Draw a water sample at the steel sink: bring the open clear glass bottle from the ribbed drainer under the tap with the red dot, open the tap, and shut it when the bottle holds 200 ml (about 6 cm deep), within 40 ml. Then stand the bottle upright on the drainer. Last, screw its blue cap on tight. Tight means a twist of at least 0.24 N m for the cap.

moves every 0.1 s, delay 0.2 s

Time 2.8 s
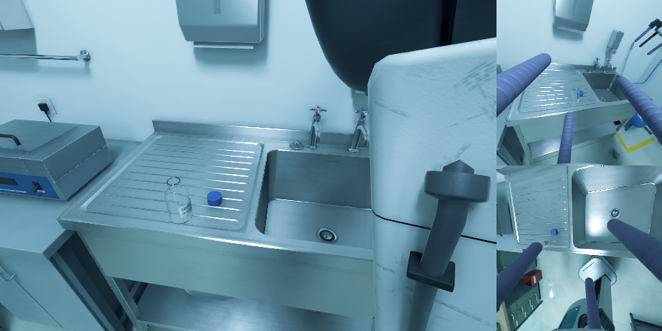C534 R554526374475590535582500558116e520491271 L409539314547507588582458460116e369553162

R501500499 L501499499
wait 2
R501500500500499500500
R500502501 L502499500
R499503501499498500500 L502499500
R497504500498498499500
R497504500499498499500
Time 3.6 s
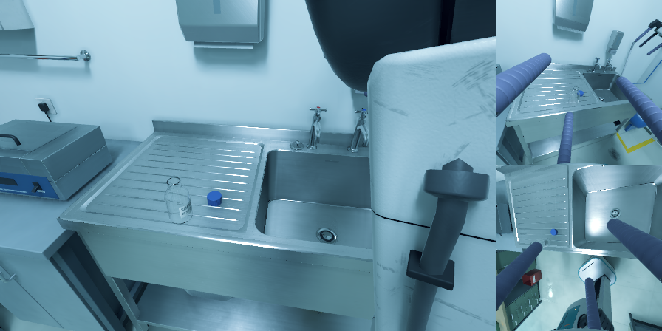C534 R554527374474590534581500559116e520491271 L409539314547507588582458460116e369553162

R496505500499497499500
R496506501498496499500e503499502
R495507501498496499500e504499502
R495508501498495499500e502500503
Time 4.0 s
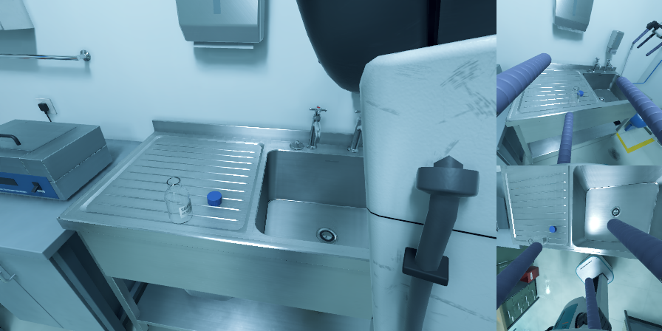C534 R551530375475592531578500563116e520491272 L409539314547507588582458460116e369553162

R493509501498495498500e501500504
R492509501497494498500
R492510500497494498500
R492511500497494498500
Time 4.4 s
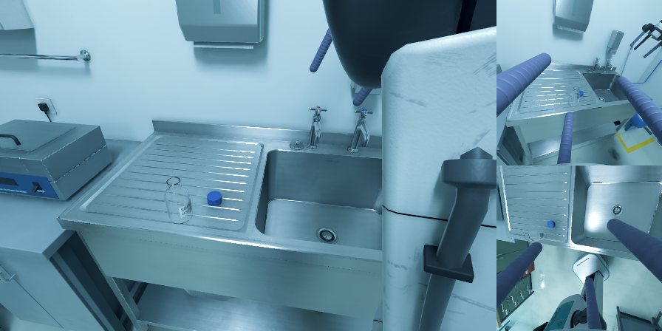C534 R548533375475593525573501569116e521491273 L409539314547507588582458460116e369553162

R490511500497493498500e502499504
R489512500497492498500e504499503
R489513499497492498500e503500504
R488513499496491498500e502500506
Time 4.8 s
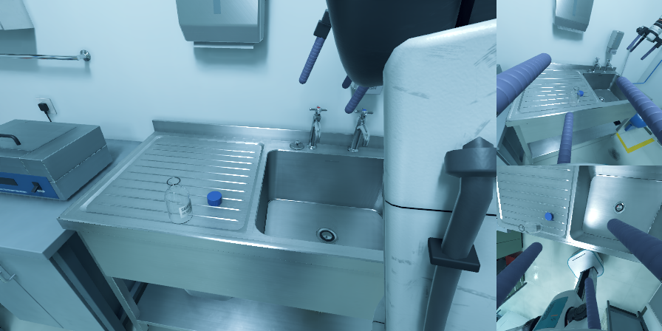C534 R543539376476595518565502576116e521491274 L409539314547507588582458460116e369553162

R488513499496490498500e502499506
R487514499496490498500e502500506
R486515498496490498500e501500505
R486515497496490498500e501500505
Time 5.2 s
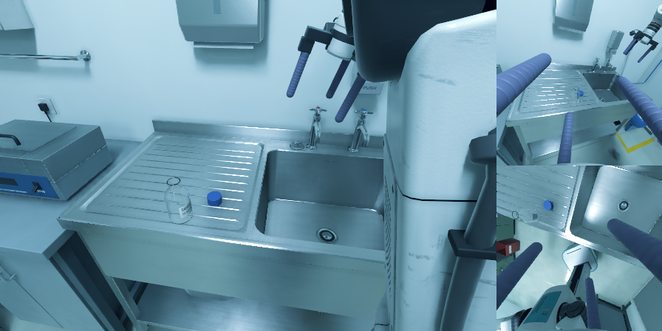C534 R537545375477597509553504585116e522491276 L409540314547507588582458460116e369553162

R485514496496489498500e502500505
R485515496496488498500e502501506
R484515495496487498500e502500506
R483515495496487498500e502500506
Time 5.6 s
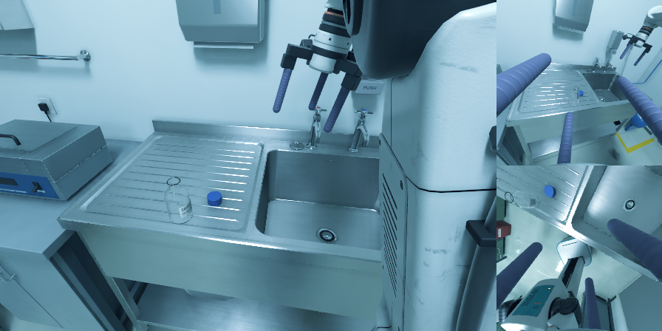C534 R530552374480598500538508592116e523491278 L409539314547507588582458460116e369553162

R483515494496486498500e502500506
R483515493496486498500e502501507
R482514492496486498500e502500507
R482514491496485499500e502500507
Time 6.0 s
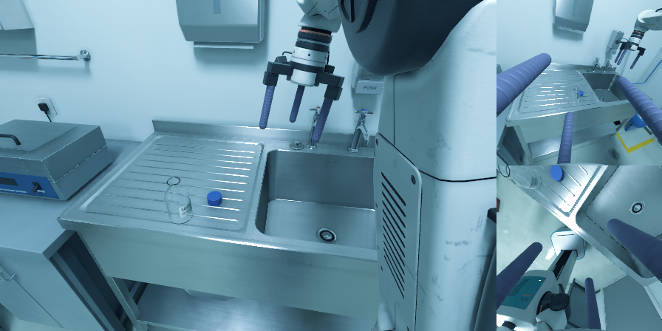C534 R522559371485598490519513597116e524491280 L409539314547507588582458460116e369553162

R482514490496484499500e503500507
R482514490496484499500e503501507
R481514489496483499500e503501508
R481513488496483499500e502501508
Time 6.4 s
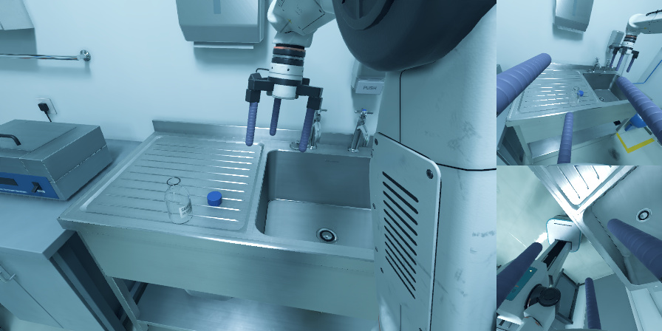C534 R513565367491598481496519598116e525491282 L409539314547507588582458460116e369553162

R481512487496483499500e502501507
R481512486496482499500e503501508
R481511486496481499500e503500508
R481510485497481500500e503500507
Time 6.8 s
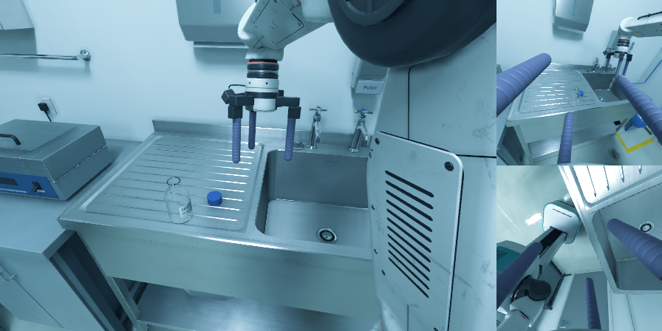C534 R504571362500596474470525592116e526491284 L409539314547507588582458460116e369553162

R481510484497481501500e503501507
R481509483496480501500e503501508
R481507483496480500500e503501508
R481507483497479501500e503501508
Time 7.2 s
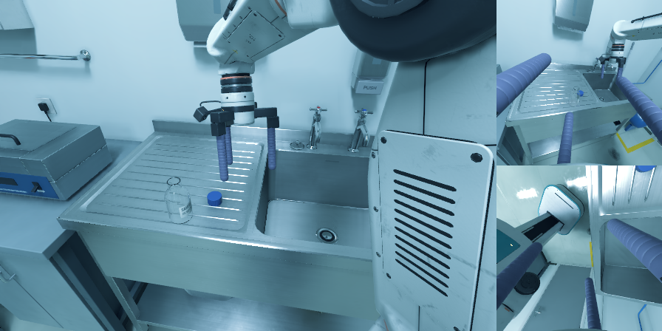C534 R495576355509595470444530577116e528491287 L409539314547507588582458460116e369553162

R481506482497479502500e503501508
R481505481497479502500e504501509
R481504480496478503500e505502511
R481504480495477504500e506503513
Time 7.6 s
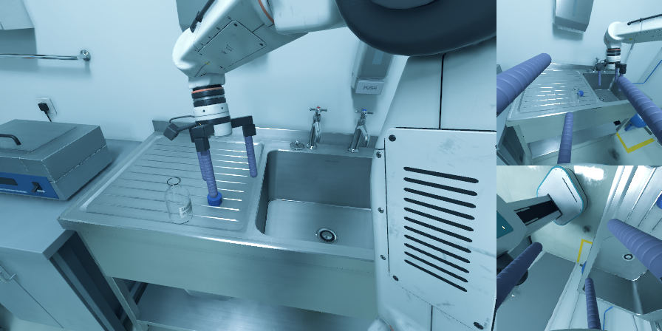C534 R486579347517594470422532554116e530491289 L409540314547507588582458460116e369553162

R480504479494476507500e508503516
R479503478492475510500e512504520
R480501479490476513500e515506525
R483499481488479514500e517508529
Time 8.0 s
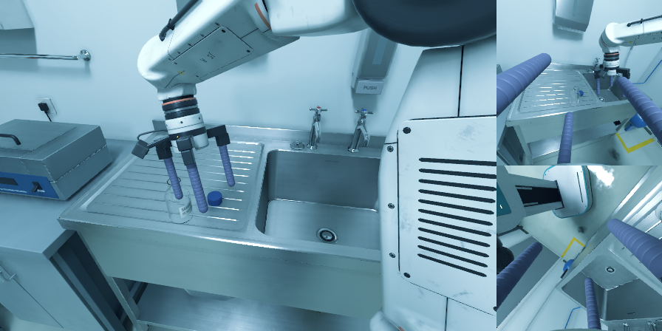C534 R477581338520593468405527518116e534492295 L409539314547507588582458460116e369553162

R486497484487483515500
R488496487487485516500
R489495489487487517500
R490493491487488518500
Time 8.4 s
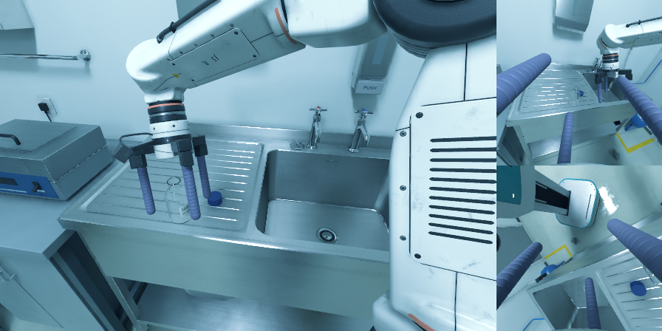C534 R470580331511589456401506487116e542495306 L409539314547507588582458460116e369553162

R490492492487489519500
R490490492488490521500
R489488492488491522500
R487486492488492524500
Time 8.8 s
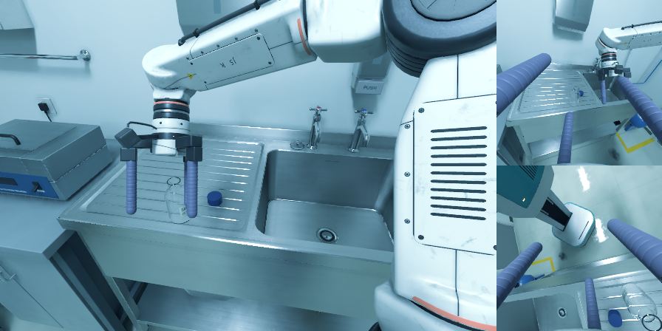C534 R464577327496580441408474471116e551501318 L409539314547507588582458460116e369553162

R484484492488494526500
R480481491489496527500
R478480491491498526500e515517517
R476479491492501526500e512514513
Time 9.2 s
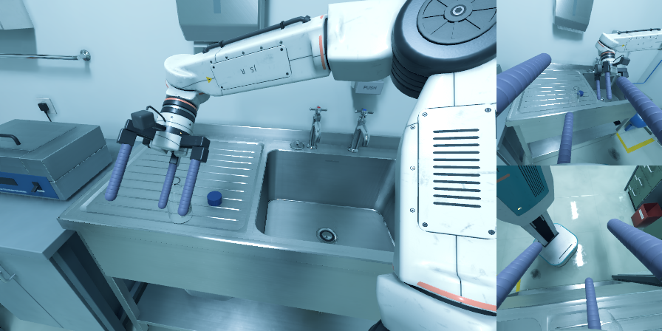C534 R457570323475563426428437470116e560510328 L409539314547507588582458460116e369553161

R475478492493503525500e511513512
R475478494495505523500e510513511
R475479496496507522500e509512509
R475479499497508521500e508511508
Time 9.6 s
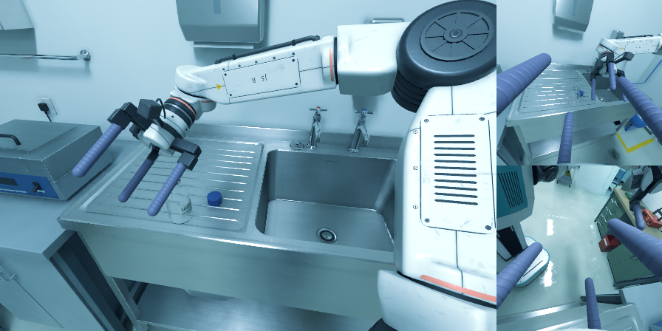C534 R445561320453542422456413479116e565515333 L409540314547507588582459460116e369553162

R476480501498509520500e506511508
R477481503498510518500e507510507
R479483505499511516500
R481484508501512515500
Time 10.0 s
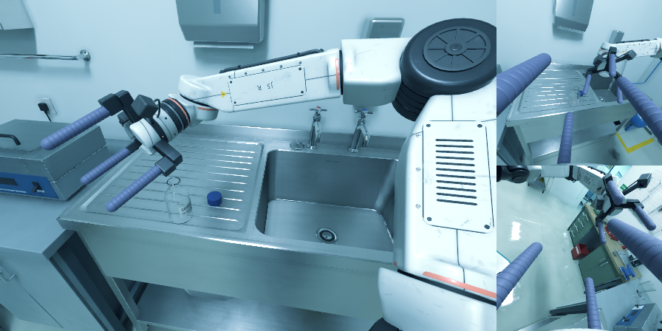C534 R434552320434522428482403487116e568520336 L409539314547507588582458460116e369553161

R482486509501513514500
R484489511502514512500
R486492513503514510500
R488493514503514508500
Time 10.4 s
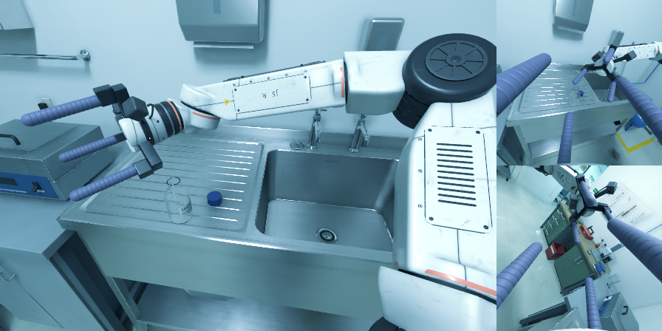C534 R426546325419508442500401487116e572524338 L409539314547507588582459460116e369553161

R490495514503513507500
R492498515504513505500e505507503
R493501516504514503500e505506502
R495502515504513501500
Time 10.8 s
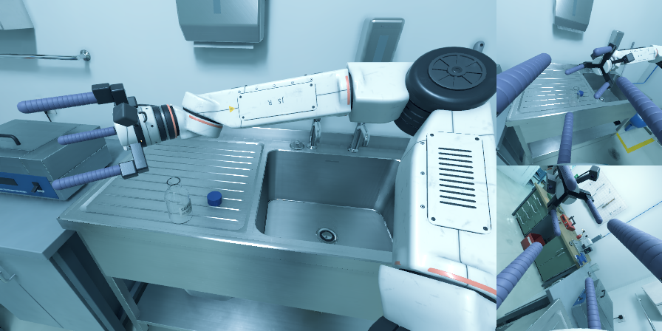C534 R421544331409502459507402480116e575527340 L409539314547507588582458460116e369553161

R497505515503513500500
R498506515502512499500
R499508515501511497500
R500508513500511495500
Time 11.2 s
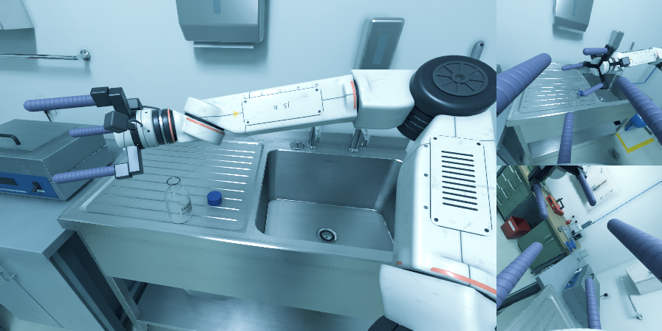C534 R418546339403503477503403475116e578531342 L409539314547507588582458460116e369553162

R502509512498511494500
R503508512497511494500
R503508512495510494500
R504508511494510494500
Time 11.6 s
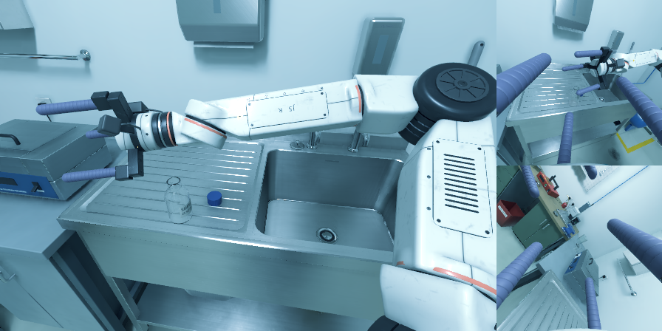C534 R418551345401511493491403478116e580533342 L409539314547507588582459460116e369553162

R505508511492510494500e501508505
R506508511491510494500
R507507510490511494500
R507506509489511494500e499504502
